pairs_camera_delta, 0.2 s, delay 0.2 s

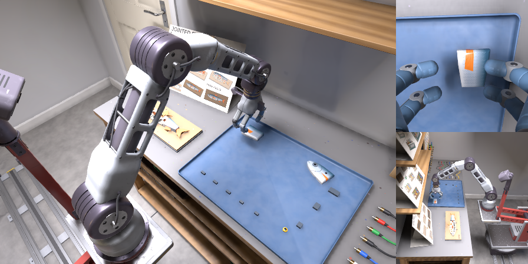R 196 -32 1032, 5 67 74, 71 -55 45, 53, tips 18 -35 134, 18 34 134, -18 35 134, -18 -35 134. Base. Camera 806, -9 -69 -72

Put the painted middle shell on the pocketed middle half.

position x=+38 y=+24 z=+19 rotation rx=+0.3 ry=+0.2 rz=-0.2 thumb thumb_x=+0 thumb_y=+0 thumb_z=+0 index index_x=+0 index_y=+0 index_z=+0 middle middle_x=+0 middle_y=+0 middle_z=+0 ring ring_x=+0 ring_y=+0 ring_z=+0 | base forward=+0 left=+0 turn_left=+0.0
